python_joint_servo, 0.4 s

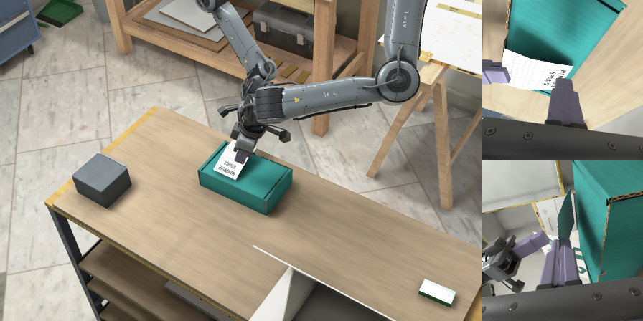R joints 4 21 -89 69 65 12 -49, 342 -42 125, 90 42 -6, -6 -1 -100, 0. L joints 41 24 -68 87 -65 -34 59, 427 21 169, 7 -30 -95, 95 32 -3, 0. Torso joints 732. Base. Camera 1332 778 1380, -53 -45 -72, -59 80 -6
right.servo_j([0.066, 0.375, -1.550, 1.204, 1.137, 0.206, -0.855])
right.gripper.move(0.000)
left.servo_j([0.719, 0.413, -1.182, 1.521, -1.136, -0.590, 1.023])
left.gripper.move(0.000)
torso.move(0.732)
base.move(0.000, 0.000, 0.000)

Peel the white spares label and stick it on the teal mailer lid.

right.servo_j([0.075, 0.343, -1.570, 1.177, 1.145, 0.187, -0.852])
left.servo_j([0.718, 0.413, -1.182, 1.521, -1.135, -0.589, 1.022])
